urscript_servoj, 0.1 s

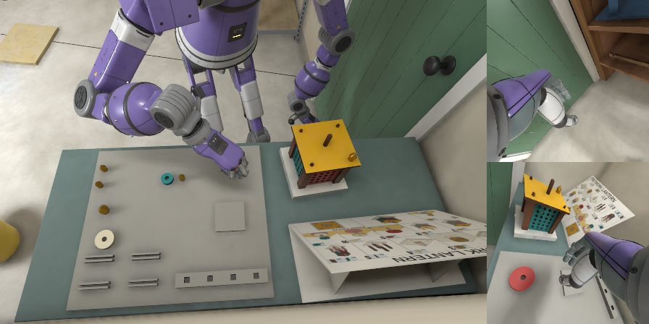R joints 28 47 -6 137 55 -81 4, 392 -182 944, 3 3 -100, 79 61 5, 29, tips 15 25 124, 23 69 126, 7 69 125, -10 40 66. L joints 31 35 -96 62 -17 -55 158, 168 302 472, -5 -6 -100, -64 -77 8, 40, tips 15 -19 124, 21 -74 125, 4 -74 125, -12 -75 122. Torso joints 450. Base. Camera 682 -299 1572, -41 22 -89, 43 90 2
servoj([0.4952, 0.8189, -0.1048, 2.3925, 0.9563, -1.4065, 0.0781]) # right
rq_move(178) # right
set_thumb([0.015, 0.025, 0.124]) # right
set_index([0.023, 0.069, 0.126]) # right
set_middle([0.007, 0.069, 0.125]) # right
set_ring([-0.010, 0.040, 0.066]) # right
servoj([0.5422, 0.6067, -1.6711, 1.0746, -0.3050, -0.9528, 2.7554]) # left
rq_move(149) # left
set_thumb([0.015, -0.019, 0.124]) # left
set_index([0.021, -0.074, 0.125]) # left
set_middle([0.004, -0.074, 0.125]) # left
set_ring([-0.012, -0.075, 0.122]) # left
set_torso([0.450])
set_base([0.000, 0.000, 0.0000])

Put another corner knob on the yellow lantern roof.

servoj([0.1847, 0.8761, 0.1349, 2.4266, 0.9753, -1.2969, 0.0196]) # right
set_thumb([0.015, 0.026, 0.124]) # right
servoj([0.5436, 0.6099, -1.6708, 1.0812, -0.3042, -0.9554, 2.7536]) # left
rq_move(148) # left
set_middle([0.004, -0.075, 0.125]) # left
set_base([0.000, 0.000, -0.0001])
